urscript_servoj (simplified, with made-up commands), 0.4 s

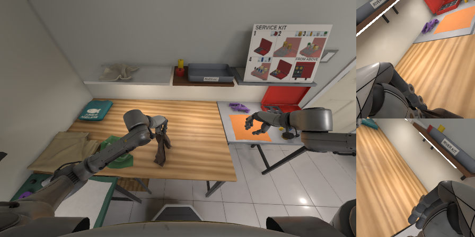R joints 71 102 -111 130 19 -13 65, 495 -379 242, 8 5 -100, 86 50 9, 20, tips 16 32 134, 25 68 135, 6 69 136, -11 70 131. L joints 24 34 -43 128 27 -78 27, 532 86 172, 4 -3 -100, -78 62 -5, 0, tips 17 -41 134, 26 -54 136, 8 -54 137, -11 -51 131. Torso joints 820. Base. Head 0 48. Camera 133 -2 736, 67 0 -75, 0 -100 0
right: servoj([1.2381, 1.7750, -1.9392, 2.2695, 0.3360, -0.2207, 1.1381])
right: rq_move(206)
right: set_thumb([0.016, 0.032, 0.134])
right: set_index([0.025, 0.068, 0.135])
right: set_middle([0.006, 0.069, 0.136])
right: set_ring([-0.011, 0.070, 0.131])
left: servoj([0.4203, 0.5931, -0.7489, 2.2349, 0.4734, -1.3551, 0.4700])
left: rq_move(255)
left: set_thumb([0.017, -0.041, 0.134])
left: set_index([0.026, -0.054, 0.136])
left: set_middle([0.008, -0.054, 0.137])
left: set_ring([-0.011, -0.051, 0.131])
set_torso([0.820])
set_base([0.000, 0.000, 0.0000])
set_head([-0.0016, 0.8392])

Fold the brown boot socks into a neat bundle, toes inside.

right: set_thumb([0.015, 0.032, 0.135])
right: set_middle([0.006, 0.070, 0.135])
left: servoj([0.4471, 0.5642, -0.7274, 2.3558, 0.4048, -1.4966, 0.5959])
left: set_thumb([0.023, -0.085, 0.109])
left: set_index([0.018, -0.028, 0.122])
left: set_middle([0.005, -0.038, 0.127])
left: set_ring([-0.011, -0.052, 0.131])
set_base([0.000, 0.000, -0.0005])
